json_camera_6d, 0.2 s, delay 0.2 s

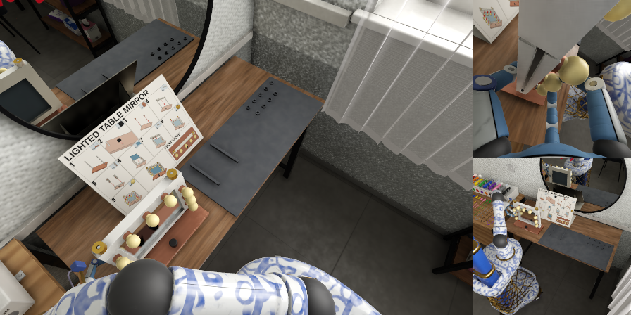R -290 298 705, 47 -26 84, 81 51 -29, 52, tips 0 -58 146, 20 11 146, -19 11 146. Base. Camera 905, 0 -51 -86
{"arm": {"position": [-0.290, 0.298, 0.705], "rotation": [0.352, -0.817, -0.456, 0.807, 0.512, -0.295], "gripper": 0.052, "thumb": [0.000, -0.058, 0.146], "index": [0.020, 0.011, 0.146], "middle": [-0.019, 0.011, 0.146]}, "base": [0.000, 0.000, 0.000]}

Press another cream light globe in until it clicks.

{"arm": {"position": [-0.290, 0.298, 0.704], "rotation": [0.350, -0.818, -0.456, 0.808, 0.510, -0.294], "gripper": 0.086, "thumb": [0.000, -0.071, 0.146], "index": [0.043, 0.025, 0.145], "middle": [-0.041, 0.024, 0.146]}, "base": [0.000, 0.000, 0.000]}
